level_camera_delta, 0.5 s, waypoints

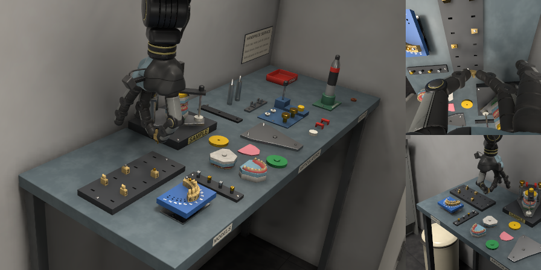R -57 499 993, 0 100 0, -73 0 68, 9, tips 0 -17 175, 30 99 175, 0 15 178, -30 100 175. Camera 589, 4 45 89, 100 -9 0

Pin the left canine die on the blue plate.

R542484383500560499491t500512495i500496501m500482492r500499501
